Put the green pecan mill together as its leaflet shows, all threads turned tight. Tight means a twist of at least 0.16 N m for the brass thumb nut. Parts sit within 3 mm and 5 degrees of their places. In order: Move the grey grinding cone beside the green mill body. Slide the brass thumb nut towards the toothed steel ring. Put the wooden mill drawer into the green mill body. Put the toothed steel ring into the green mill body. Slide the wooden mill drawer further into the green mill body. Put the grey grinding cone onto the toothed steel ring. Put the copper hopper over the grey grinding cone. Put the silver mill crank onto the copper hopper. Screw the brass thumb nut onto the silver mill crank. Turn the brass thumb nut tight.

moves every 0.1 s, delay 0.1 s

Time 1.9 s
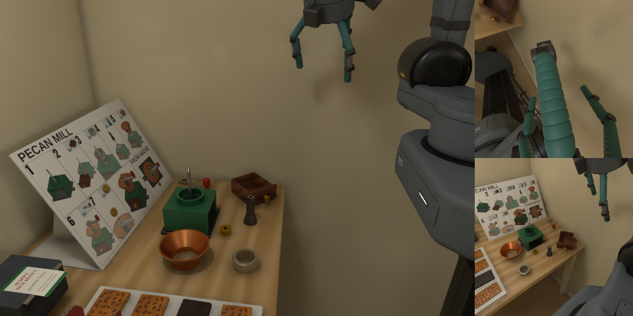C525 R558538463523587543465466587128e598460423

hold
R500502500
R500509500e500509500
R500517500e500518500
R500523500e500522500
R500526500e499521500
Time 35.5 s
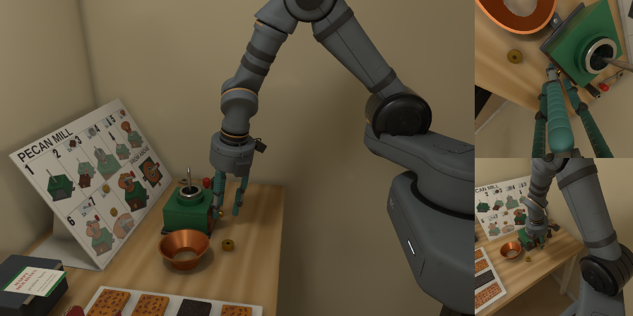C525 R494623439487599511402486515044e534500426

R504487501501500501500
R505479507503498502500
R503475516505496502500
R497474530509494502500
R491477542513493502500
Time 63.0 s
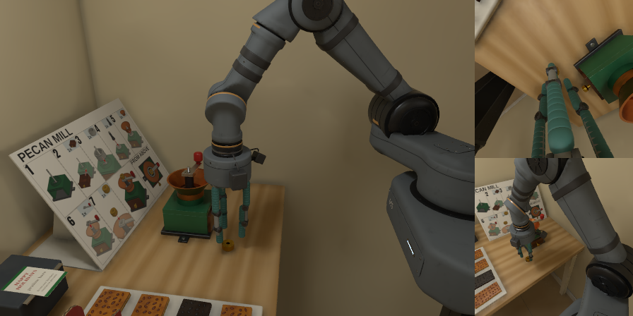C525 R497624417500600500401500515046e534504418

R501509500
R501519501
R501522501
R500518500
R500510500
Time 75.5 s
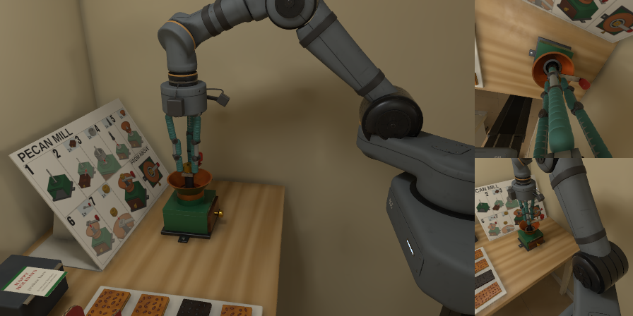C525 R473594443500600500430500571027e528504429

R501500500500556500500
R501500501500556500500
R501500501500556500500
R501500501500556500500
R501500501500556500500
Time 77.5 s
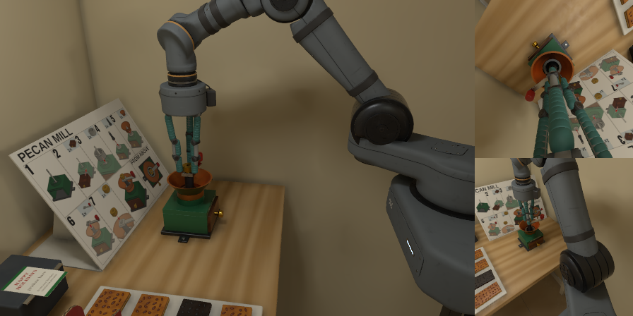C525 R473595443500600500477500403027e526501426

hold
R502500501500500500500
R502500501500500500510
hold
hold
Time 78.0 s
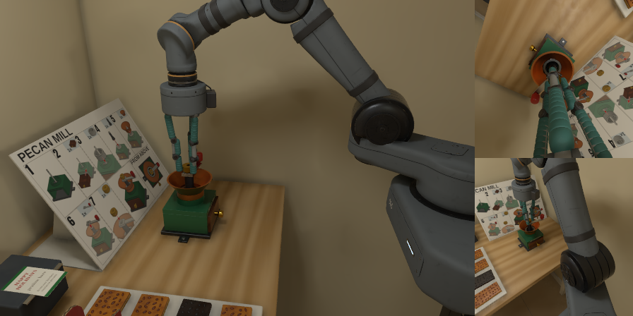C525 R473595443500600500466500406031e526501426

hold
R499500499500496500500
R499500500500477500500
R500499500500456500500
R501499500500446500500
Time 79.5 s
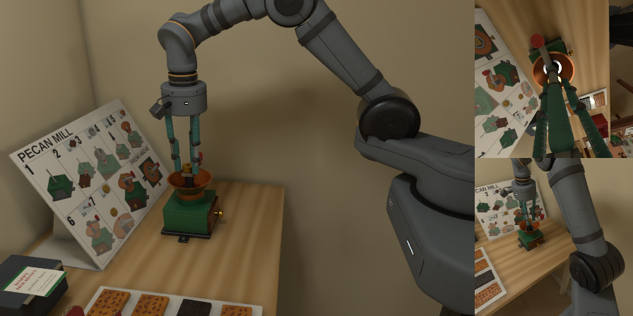C525 R473594443500600500595500530037e527503428

R500500499500444500500
R500500500500445500500
R500500501500445500500
R500500500500445500500
R500499499500444500500
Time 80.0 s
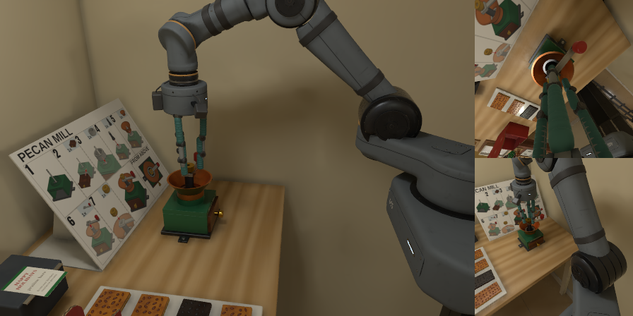C525 R473594443500600500522500597037e528503428

R500499499500444500500
R500500500500445500500
R500500501500445499500
R500500501500448499500
R500500500500467500500
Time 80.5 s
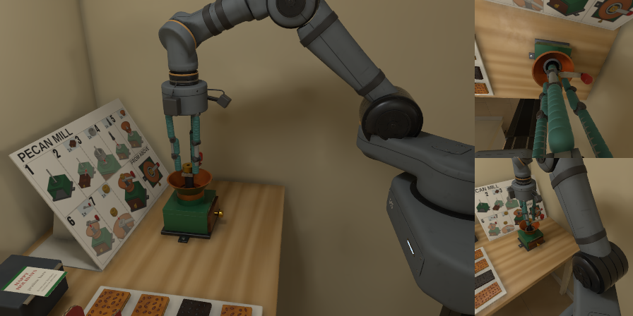C525 R473594443500600500427500569037e528503428

hold
hold
R500500500500500500463
hold
hold
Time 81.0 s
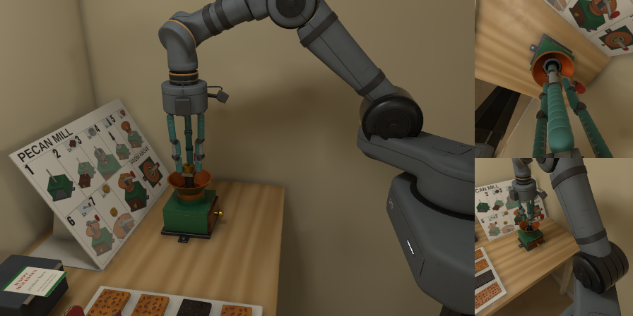C525 R473594443500600500410500544037e528503428

hold
hold
hold
hold
hold
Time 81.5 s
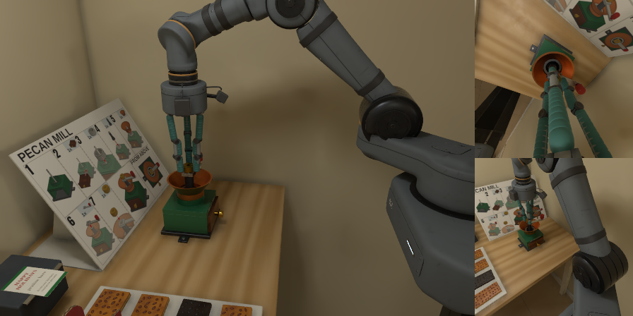C525 R473594443500600500410500544027e528503428

R501500500500504500500e501503502
R501500500500524499500
R501500501500544500500
R501500501500554500500
R501500501500556499500
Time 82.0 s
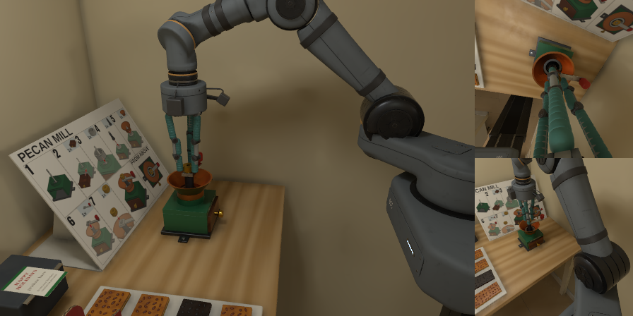C525 R473594443500600500430500572027e528504429

R501500501500556500500
R501500501500556500500
R501500501500556500500
R501500501500556500500
R501500501500555500500e500501501
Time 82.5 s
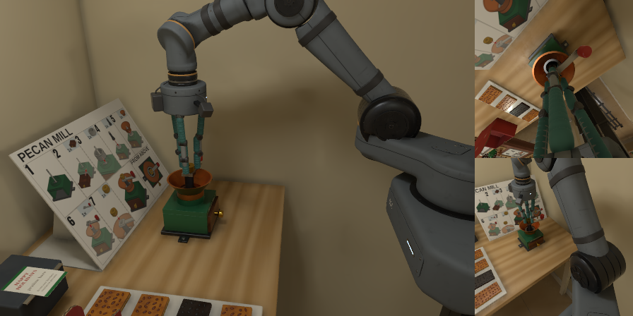C525 R473594443500600500537500593027e527502428

R501500501500555500500
R502500501500556500500
R502500501500556500500
R502500501500556500500
R502500501500556500500
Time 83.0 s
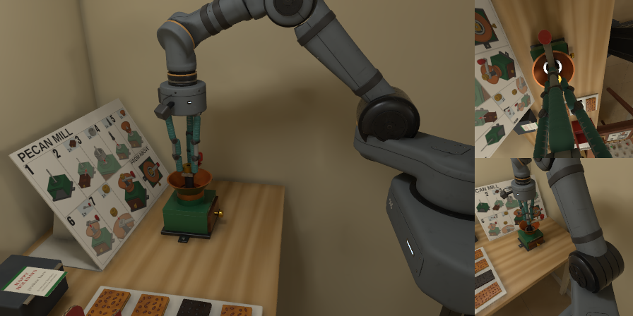C525 R473594443500600500597500526027e527502427

R502500501500556500500
R502500501500556500500
R502500501500556500500
R502500501500555500500e501500501
R502500501500556500500
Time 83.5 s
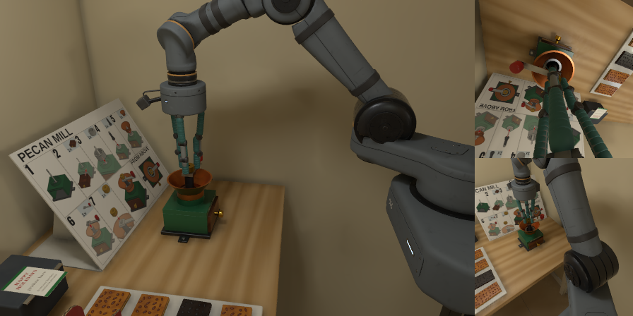C525 R473594443500600500563500422027e526501427

R502500501500556500500
R502500501500556500500
R502500501500552500500
R502500501500532499500
R502500500500512499500
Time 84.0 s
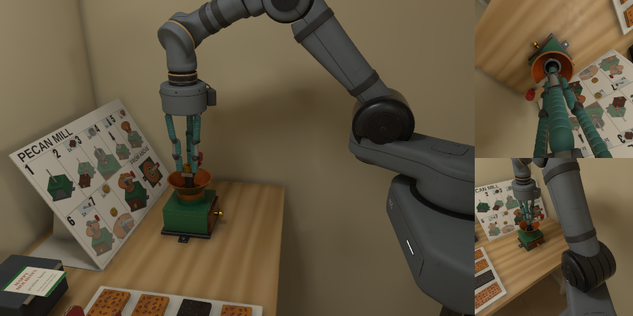C525 R473594443500600500471500404027e526500426

R502500500500502500500
hold
hold
R502500500500500500510
hold
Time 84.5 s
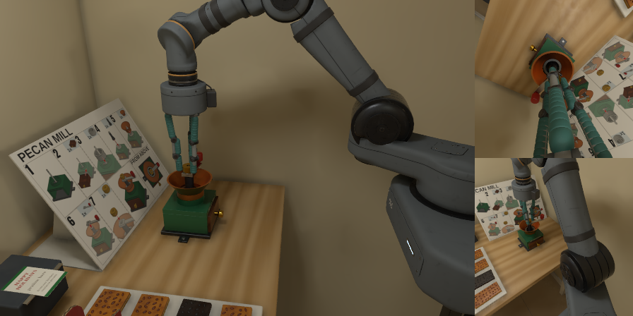C525 R473594443500600500466500406028e526500425

hold
R500499500
R499500500500498499500
R499500500500481500500
R500500500500461500500
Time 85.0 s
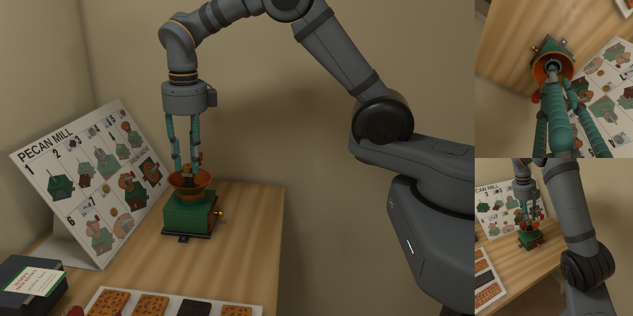C525 R473594443500600500477500403037e526500426

R501500500500450500500
R500500500500447500500
R500500500500447500500
R500500500500447500500
R500500500500447500500e502504504
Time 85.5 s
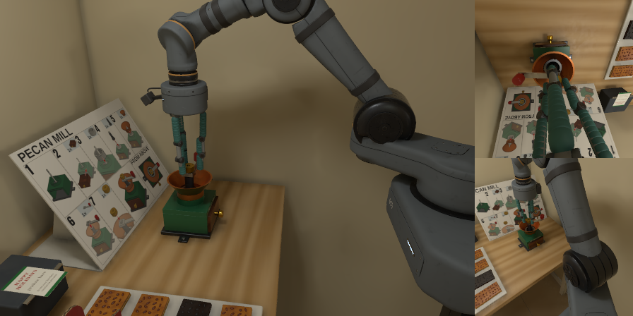C525 R473594443500600500560500420037e526501426

R500500500500447500500
R500500501500447500500
R500499500499447500500
R500500499499447500500
R500500500500446500500
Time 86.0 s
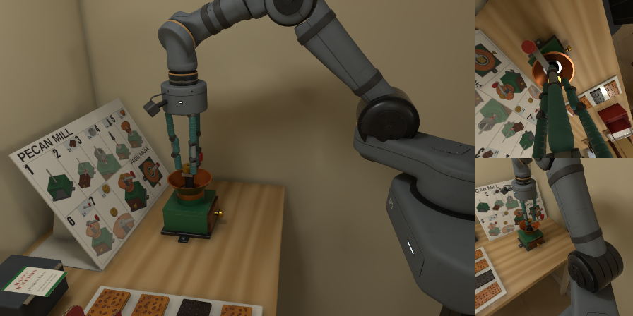C525 R473594443500600500599500516037e527502428

R500500500500447500500
R500500500500447500500
R500500500500447500500
R500500500500447500500
R500500500500447500500
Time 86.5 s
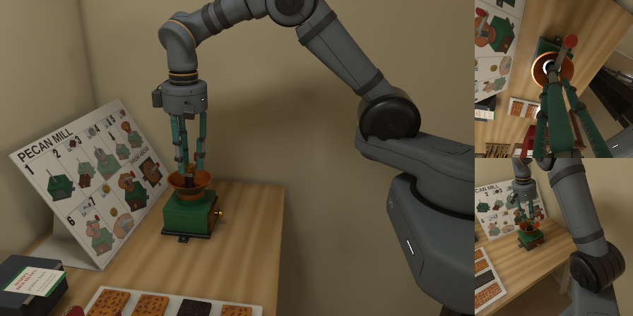C525 R473594443500600500539500592037e528502428

R500500500500447500500
R500500500500447500500e501504503
R500500500500447499500
R500500500500447500500
R499500499499448500500
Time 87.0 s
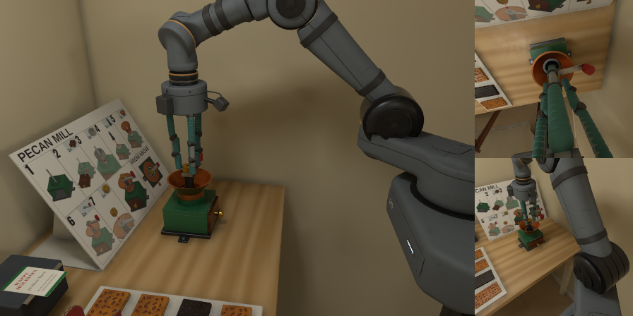C525 R474594443500600500453500588037e528504429

R500500500500465500500
R500500501500486500500
hold
R500500500500500500463
hold
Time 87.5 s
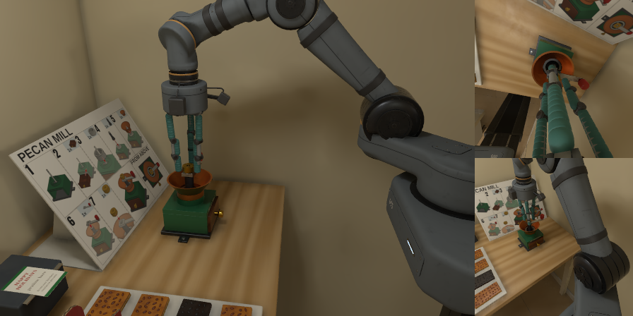C525 R473594443500600500421500561037e528504429

hold
hold
hold
hold
hold
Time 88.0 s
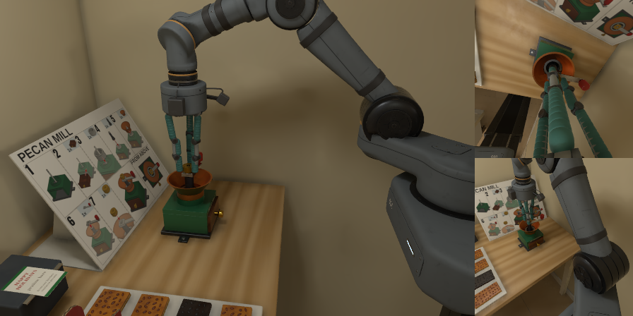C525 R473594443500600500421500561027e528504429

hold
R502499501500502499500
R502499501500519499500
R502499501500540500500
R502499501500551499500
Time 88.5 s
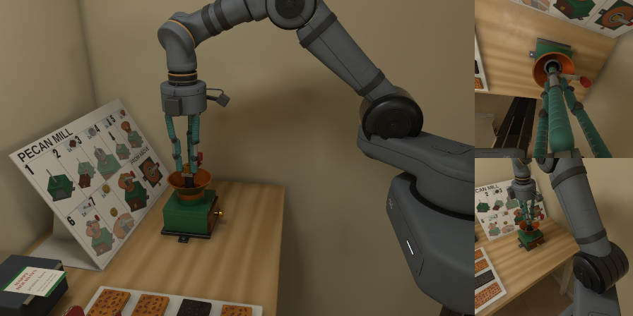C525 R473594443500600500434500575027e528504429

R502499501500554499500
R502499501500554500500e501501501
R502499501500554500500
R502499501500554500500
R502499501500554499500
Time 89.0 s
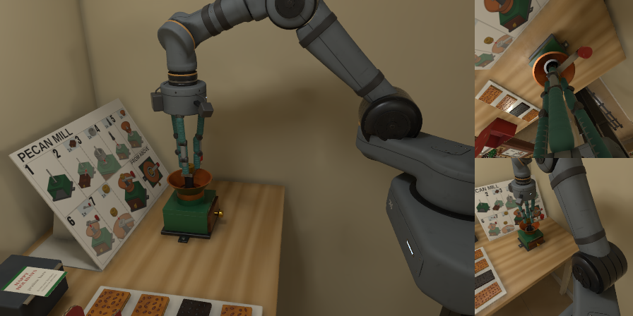C525 R473594443500600500536500593027e528503428

R502499501500554499500
R502499501500554500500
R502499501500554500500
R502499501500554500500
R502499501500553500500
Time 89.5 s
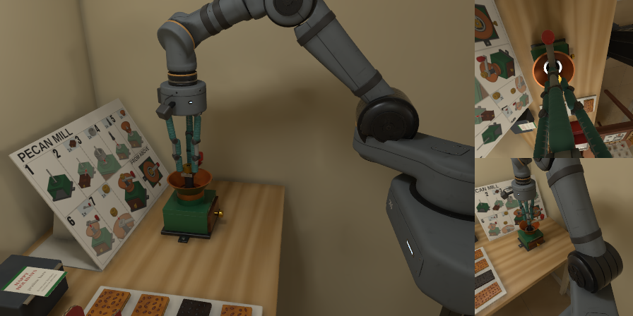C525 R473594443500600500595500530027e527502427

R502499500500553500500e500500501
R502499500500554500500
R502499501500554500500
R502499500500554500500
R502499500500554500500
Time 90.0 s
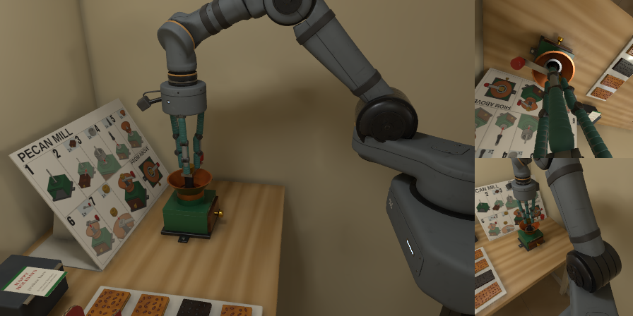C525 R473594443500600500577500436027e527502427

R501499500500554500500
R501499501500554500500
R501499501500554500500
R501499500500553500500
R501499501500541500500
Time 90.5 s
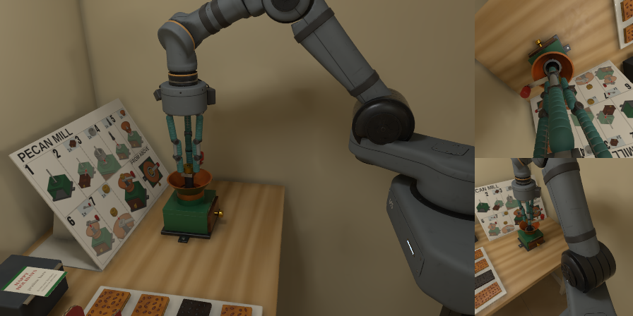C525 R473594442500600500484500401029e526500425

hold
R502500501500508499500
hold
hold
R502500501500503499510
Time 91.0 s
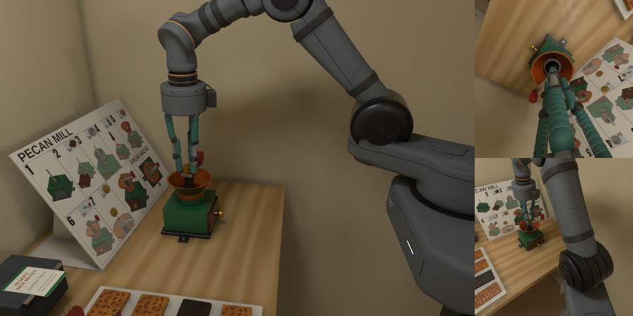C525 R473594443500600500469500405027e526500425

hold
hold
hold
R500499500
R500492499500499500500e505499501
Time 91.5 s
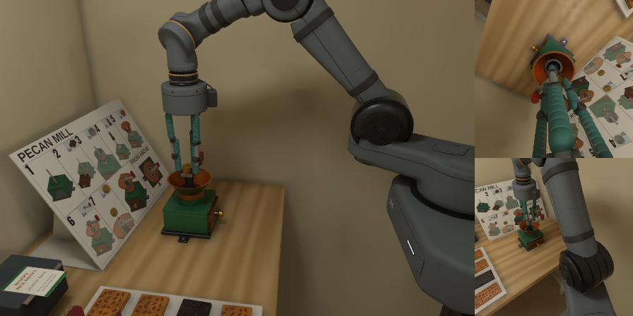C525 R474594443501600500467500406037e526500425

R500482499501497501500
R502479498503490502500
R503482495505482503510
R504485493508474503500
R506485491510469503520
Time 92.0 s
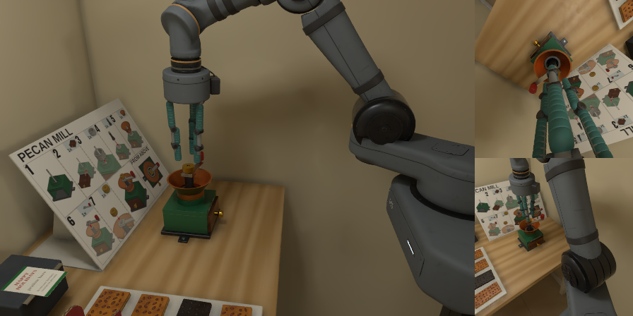C525 R474585441495600507492507401043e533495421

R507485490512467502500
R507486490513467501516
R508488489513467500500
R508489488514468499509
R509489488515469497500
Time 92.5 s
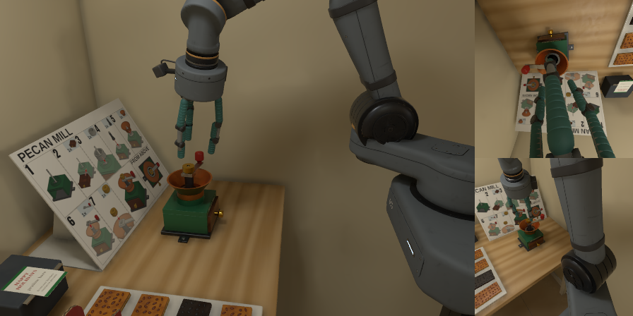C525 R479578436483595525550530419070e547487413

R509490487514471496500
R508493486511478497500
R509496487508485498500
R506498492505492498500
R502499497
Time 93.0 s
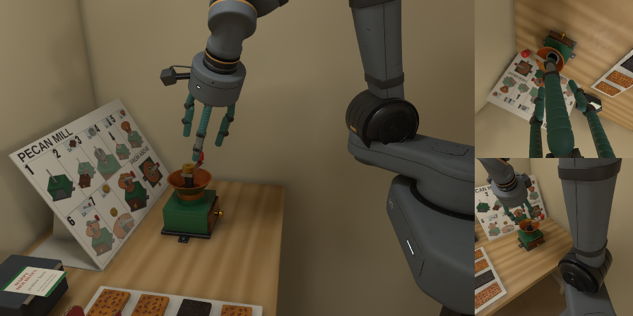C525 R483574429475590535576540449070e555485409

hold
hold
hold
hold
hold
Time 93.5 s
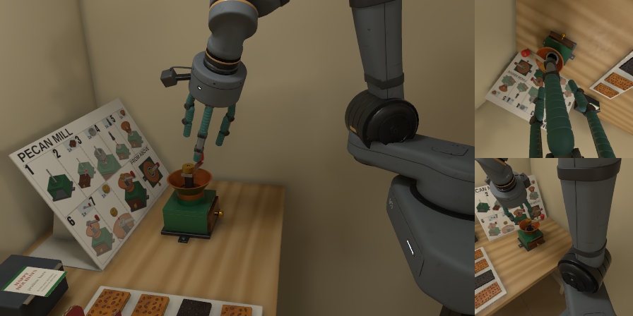C525 R483574429476590535577540450070e555484409

hold
hold
hold
hold
hold
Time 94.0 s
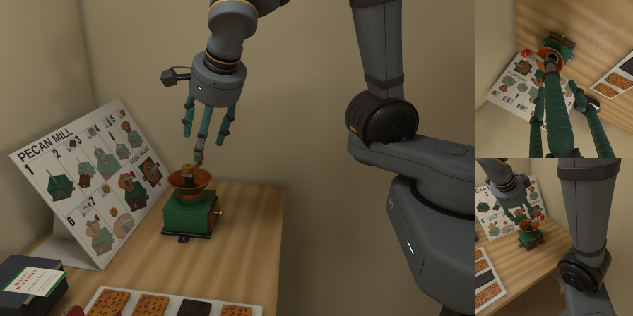C525 R483574429476591535577540450070e555484409

hold
hold
hold
hold
hold
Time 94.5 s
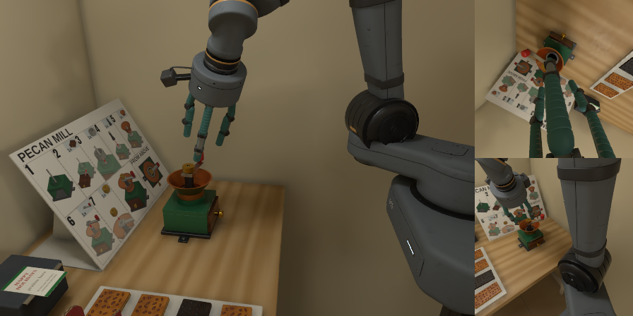C525 R483574429476591535577540450070e555484409

done
